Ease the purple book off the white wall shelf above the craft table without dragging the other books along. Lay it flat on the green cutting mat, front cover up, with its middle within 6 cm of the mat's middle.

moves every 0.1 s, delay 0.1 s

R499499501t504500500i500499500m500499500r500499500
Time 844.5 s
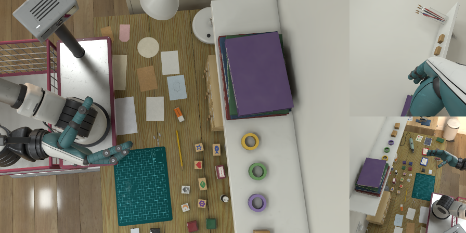C581 R468664271576483563565512425096t515488623i521606624m504606625r487607622e341704317

Rt516508501i501500500m500486501r500491501
Rt516517502i501495501r500486503
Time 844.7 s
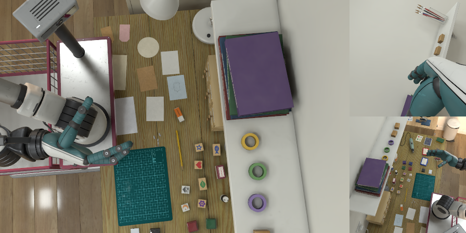C581 R468664271576483563565513425096t521490624i521605624m504602626r487604622e341704317

Rt512530503i500493502m500486501r500487502
Rt507531500i500493501m500488499r500491500
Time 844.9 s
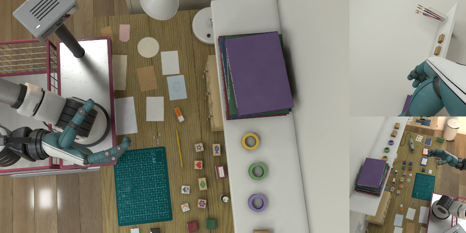C581 R468664271576483563565513425083t530500625i522602625m504594626r487596624e341704317

Rt505534496i500494501r500495499
Rt505533491i500495500r500496499
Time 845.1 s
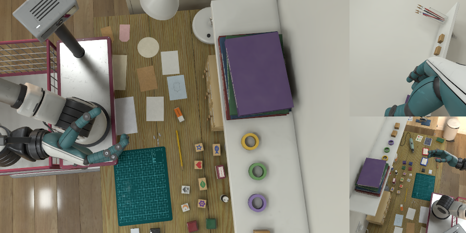C581 R468664271576483563565513425055t534521626i522597626m504586626r488590623e341704317

Rt504531487i500494500r500495499
Rt502529483i499494500
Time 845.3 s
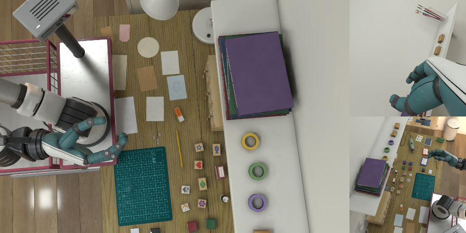C581 R468664271576483563565513425025t538548618i522593626m504583625r488587623e341704317

Rt500526480i499494500r500497499
Rt498523479i500494500
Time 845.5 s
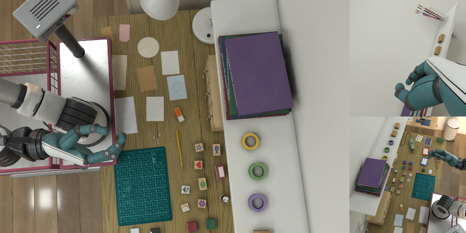C581 R468664271576483563565513425006t538565606i521589626m504583625r488584622e341704317

Rt497518481
Ri500496499
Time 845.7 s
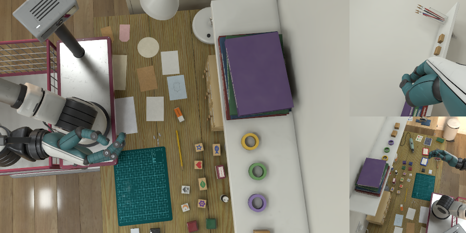C581 R468664271576483563565513425000t538576596i521586626m504583625r488584622e341704317

Rt501504493
Rt508502494
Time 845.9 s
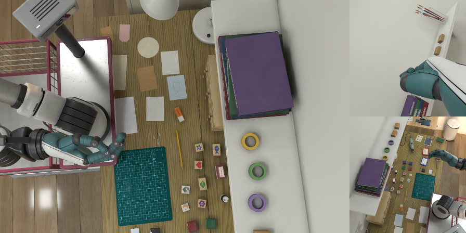C581 R468664271576483563565513425000t537583587i521583625m504583625r488584622e341704317

R498498501t509502494
R497497501t509502494
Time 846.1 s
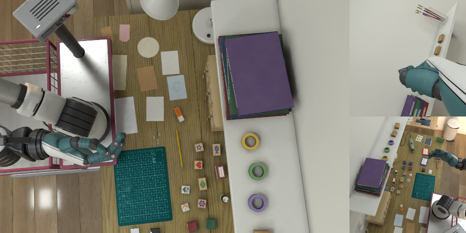C581 R468664271576483563565513425000t542584584i521583625m504583625r488584622e341704317

R497498502t507503493
Rt505502494
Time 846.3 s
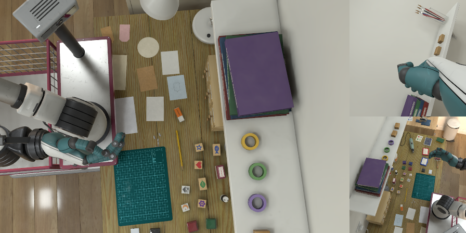C581 R468664271576483563565513425000t549586579i521583625m504583625r488584622e341704317

Rt502501495
hold
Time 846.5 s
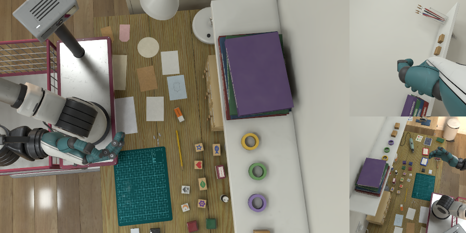C581 R468664271576483563565513425000t551587575i521583625m504583625r488584622e341704317

Rt500500498
R502498502497499500500t500500498
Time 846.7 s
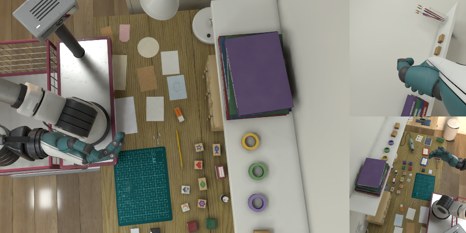C581 R468664271576483563565513425000t551587574i521583625m504583625r488584622e341704317

R505498504495499500500
R509497505492498501500
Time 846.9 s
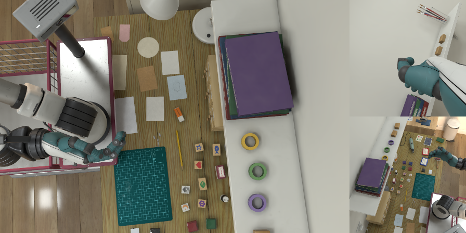C581 R469664272575485564565510425000t551587573i521583625m504583625r488584622e341703316

R512497507489498501500t501501500
R515497509487497501500
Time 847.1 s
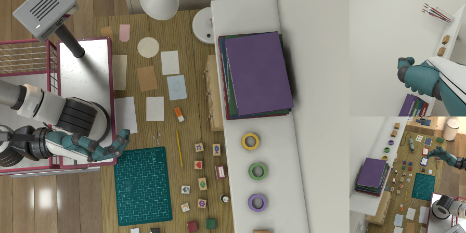C581 R471664273575490566566506425000t551587573i521583625m504583625r488584622e341703314

R517496512485496502500t501501501
R520496513484496502500t501500501
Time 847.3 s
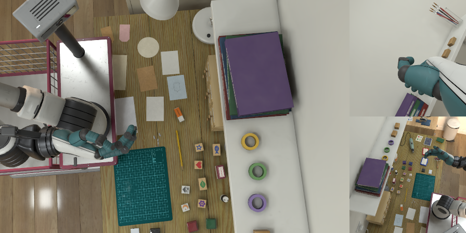C581 R475664275573497568568499427000t552588573i521583625m504583625r488584622e342700311

R520496513483496501500
R520497513483496501500
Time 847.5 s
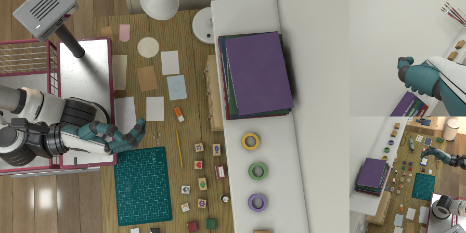C581 R479664278571507570570491430000t552588574i521583625m504583625r488584622e344697307

R520497514483496502500
R520498515483496502500
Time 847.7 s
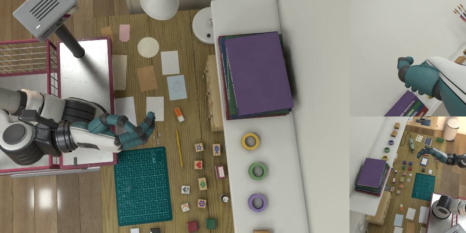C581 R484664281569517571573483434000t552588574i521583625m504583625r488584622e347694303

R519498514483496502500
R520498515483496502500
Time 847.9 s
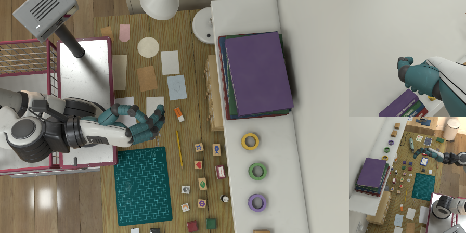C581 R490664284565530569576474440000t553588574i521583625m504583625r488584622e352689300

R520498515483496501500
R519498515483496501500
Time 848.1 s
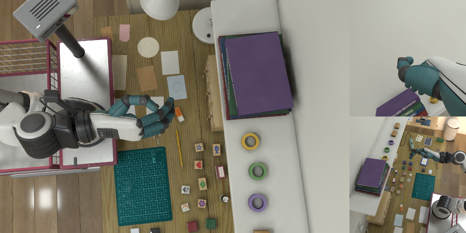C581 R493664286564538567577469444000t553588574i521583625m504583625r488584622e354687299

R519499515483496502500
R519499515483496502500t499500499
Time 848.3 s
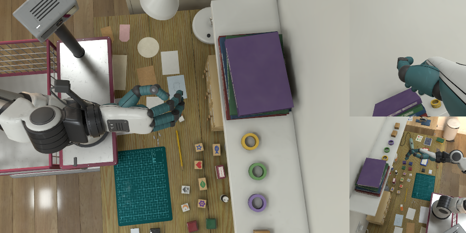C581 R499665290560550563580462453000t553588574i521583625m504583625r488584622e360683297

R519499515483496501500
R520500515483496501500
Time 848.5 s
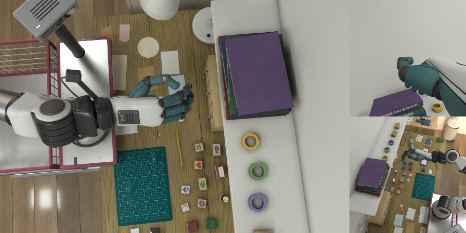C581 R503665293558558557582457461000t552588573i521583625m504583625r488584622e364680296

R520501514483496502500
R520501514483496502500t499500499
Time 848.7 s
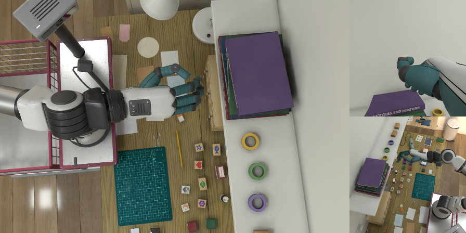C581 R507665295556564553583455467000t552588573i521583625m504583625r488584622e367679296

R520501514483496502500
R520502514483496501500
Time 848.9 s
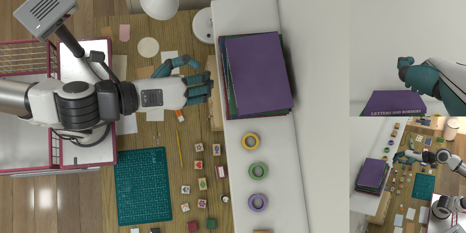C581 R513667298552573543585452478000t551588572i521583625m504583625r488584622e374675297

R520503513483496501500t501500501
R520503512483496502500
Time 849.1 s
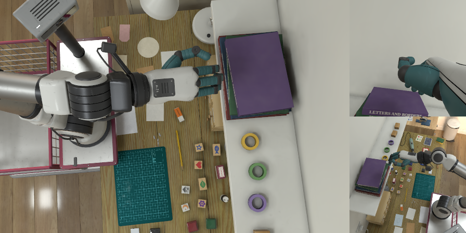C581 R516668300551578537586451485000t551588572i521583625m504583625r488584622e376674297

R521504511483496502500
R520504509485496501500t501500501
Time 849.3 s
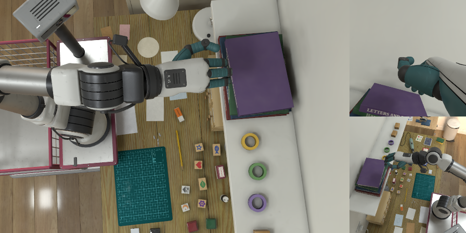C581 R522669303548584526587451497000t552588573i521583625m504583625r488584622e384671297

R517504507486496501500
R515504506488497501500
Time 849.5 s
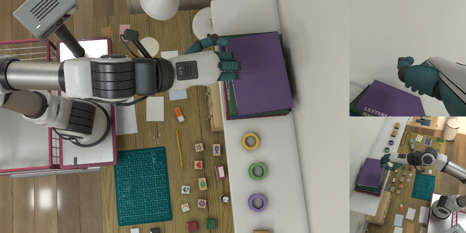C581 R527670304546587518588452505000t552588574i521583625m504583625r488584622e389669297

R512503505490498501500
R509502504492498501500
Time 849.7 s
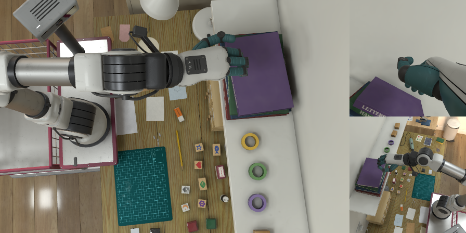C581 R529671304546588513588453509000t553588574i521583625m504583625r488584622e390669297

R507501503494498500500
R503500502497499500500
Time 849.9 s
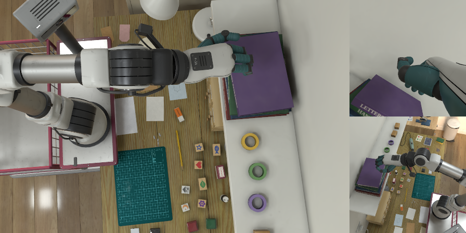C581 R531672305545589509588454513000t553588574i521583625m504583625r488584622e393668297

R499499501499500500500
R498499501
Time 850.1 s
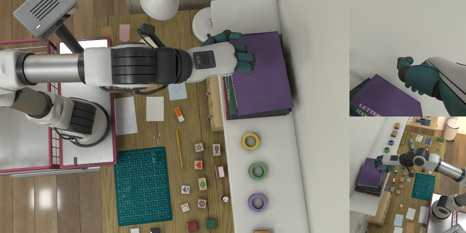C581 R532672305545589507588455514000t553588574i521583625m504583625r488584622e394668297

Rt499500499
R501499501
R507501502
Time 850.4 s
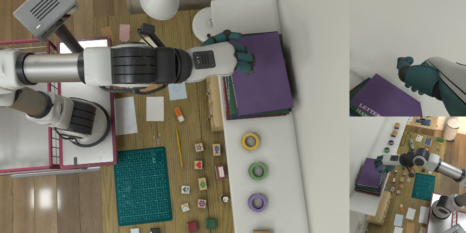C581 R532672305545589507588455514000t552588573i521583625m504583625r488584622e394668297

R515503504
R523505505t499500499
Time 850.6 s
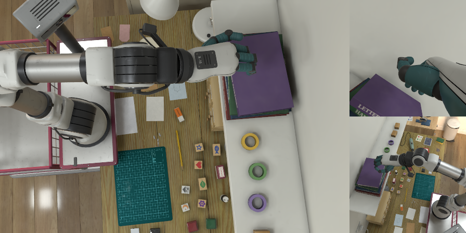C581 R533673305545589507588455514000t552588573i521583625m504583625r488584622e395668297

R530507506
R537511507
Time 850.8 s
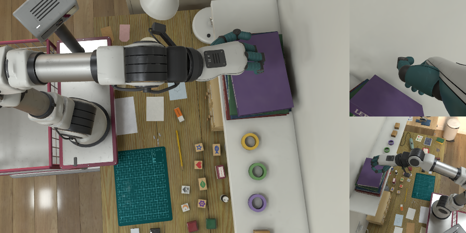C581 R540675306545589507588455514000t551587572i521583625m504583625r488584622e403666296

R541514508
R538516508t501500501
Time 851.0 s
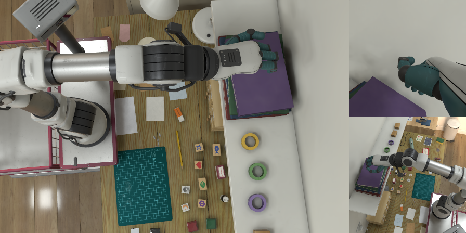C581 R547677307544589507588455514000t551588572i521583625m504583625r488584622e408665295

R532519507
R522522505500501499500t501500501
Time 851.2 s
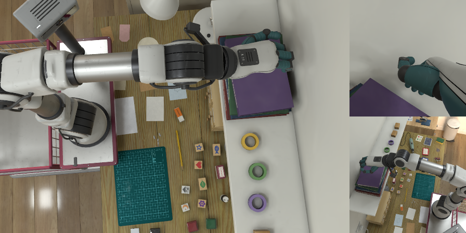C581 R556680309544589507588455514000t551588572i521583625m504583625r488584622e415665294

R512523503
R505520502
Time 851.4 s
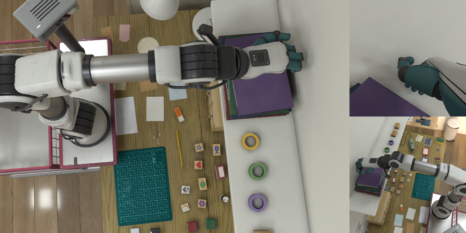C581 R562686310545589507588455513000t552588573i521583625m504583625r488584622e420665294

R501516501500500500500
R499511501
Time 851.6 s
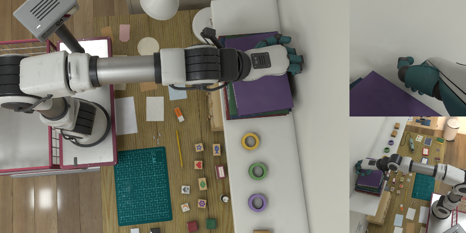C581 R563691310545589507588454513000t552588573i521583625m504583625r488584622e421665293

R498505501
R495501500
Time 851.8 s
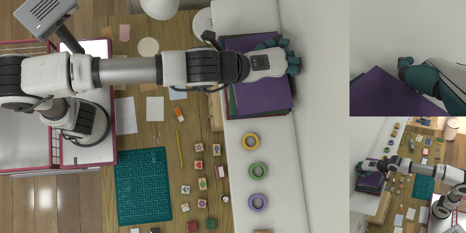C581 R563693310545589507588455513000t552588573i521583625m504583625r488584622e421665293

R493499500
R491499500
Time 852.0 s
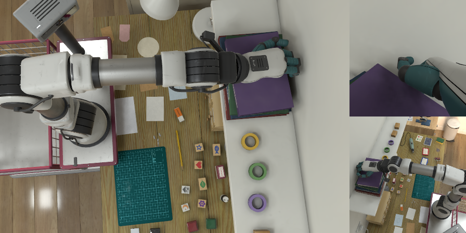C581 R563694310545589507588455513000t552588573i521583625m504583625r488584622e420665293

R488499500
R485498499
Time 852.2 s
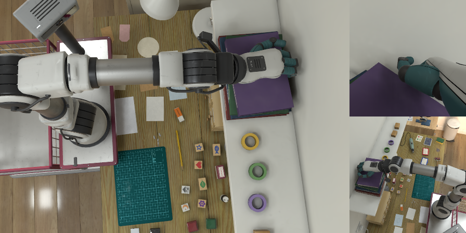C581 R561694310545589507588455513000t552588573i521583625m504583625r488584622e418665294

R483498499r500498500
R483498498t499500500i500499501
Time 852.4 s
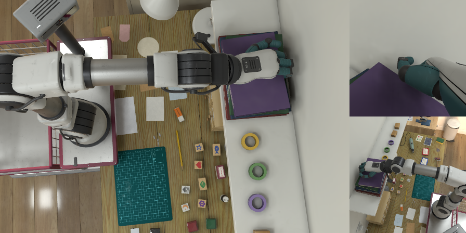C581 R558694309545589507588455513000t552588573i521583625m504583625r488584622e416665294

R483498498r500497500
R484498499i500499500
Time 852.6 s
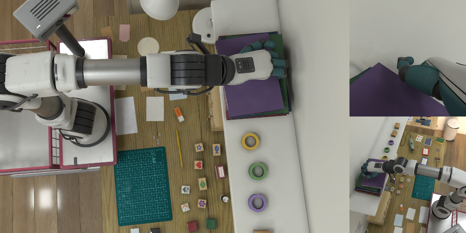C581 R555694309545589507588454513000t552588573i521583625m504583625r488584622e413665294

R487499500t499500499r500498499
R490498500
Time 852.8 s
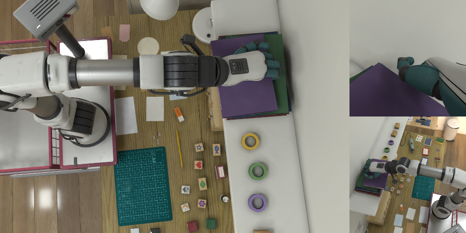C581 R552694308545589507588454513000t551587573i521583626m504583625r488583622e409665295

R493497500r500500499e495501505
R495493500t501500501r499502500
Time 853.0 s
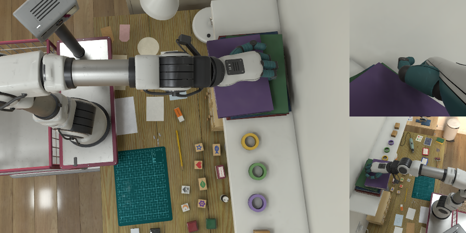C581 R550694308545589507588455513000t550588572i521582626m504583625r488582621e407665295

R495487499t502500501i500501500r499503501
R489482498500500498500r500503501
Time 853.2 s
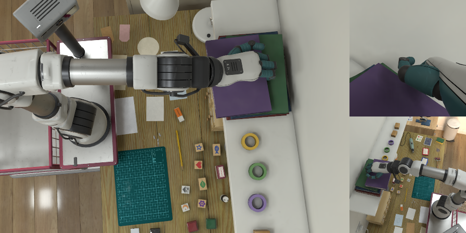C581 R549693308545589507588455513000t551588573i521583625m504583625r487584621e406666296

R482480497500500495500r501501501
R472484495501500491500r501499500
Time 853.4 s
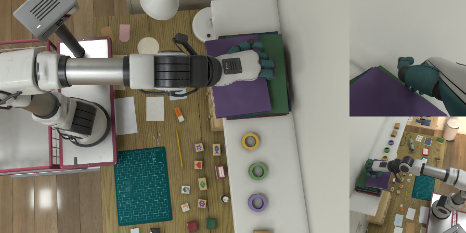C581 R546689307547588507587453513000t552588573i521583625m504583625r487586622e402666296

R465491493502500487500r500498500
R463496493502500484500
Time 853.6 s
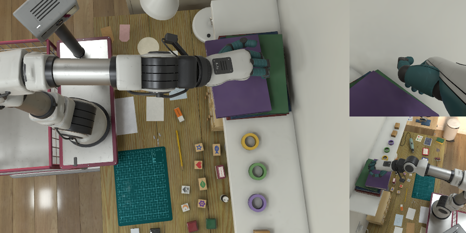C581 R540686306554584508583446512000t552588573i521583625m504583625r488585622e392668295

R466501493502500484500
R468504493502500484500
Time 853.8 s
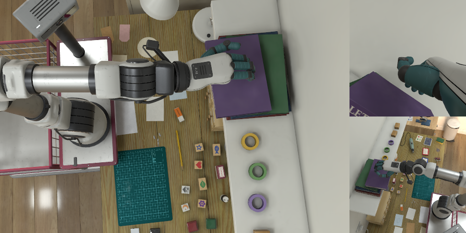C581 R535685305561578509577438512000t552588573i521583625m504583625r487584622e387670292

R470505493503500484500
R473505494502500486500
